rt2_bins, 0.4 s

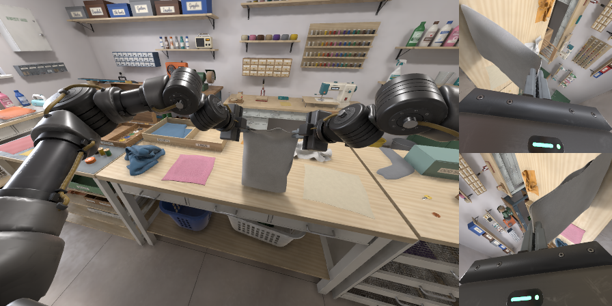R 654 -97 1196, 76 37 -53, -57 0 -82, 3. L 654 81 1198, 76 -39 -52, 57 0 82, 3. Base. Camera 137 20 1448, 80 19 -57, 23 -97 0

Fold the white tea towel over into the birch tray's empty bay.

0 117 128 175 128 128 128 255 118 128 174 129 128 127 254 128 128 128
